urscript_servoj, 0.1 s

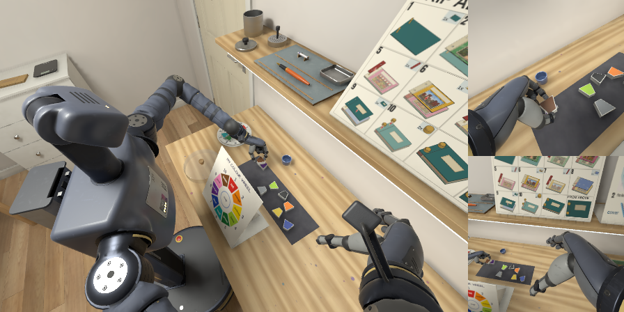R joints 86 54 -35 91 -84 93 -138, 527 -257 525, -8 57 -82, 99 15 0, 96, tips 15 -12 123, 21 106 124, 4 106 125, -13 107 122, -28 104 102. L joints 75 71 -107 111 39 -26 82, 506 266 75, 3 -39 -92, -100 -6 0, 18, tips 15 -23 124, 16 -69 125, 6 -44 67, -10 -40 59, -21 -40 53. Torso joints 711. Camera 331 -354 915, 5 63 -78, 98 -20 -10
servoj([1.4982, 0.9492, -0.6034, 1.5929, -1.4637, 1.6292, -2.4040]) # right
rq_move(0) # right
set_thumb([0.015, -0.012, 0.123]) # right
set_index([0.021, 0.106, 0.124]) # right
set_middle([0.004, 0.106, 0.125]) # right
set_ring([-0.013, 0.107, 0.122]) # right
set_little([-0.028, 0.104, 0.102]) # right
servoj([1.3068, 1.2419, -1.8660, 1.9451, 0.6752, -0.4598, 1.4373]) # left
rq_move(206) # left
set_thumb([0.015, -0.023, 0.124]) # left
set_index([0.016, -0.069, 0.125]) # left
set_middle([0.006, -0.044, 0.067]) # left
set_ring([-0.010, -0.040, 0.059]) # left
set_little([-0.021, -0.040, 0.053]) # left
set_torso([0.711])

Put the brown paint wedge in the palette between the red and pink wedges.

servoj([1.3097, 1.3648, -1.8759, 1.9151, 0.7608, -0.3989, 1.3591]) # left
rq_move(245) # left
set_thumb([0.016, -0.035, 0.121]) # left
set_index([0.017, -0.057, 0.122]) # left
set_middle([0.006, -0.044, 0.064]) # left
set_ring([-0.010, -0.041, 0.057]) # left
set_little([-0.021, -0.041, 0.052]) # left
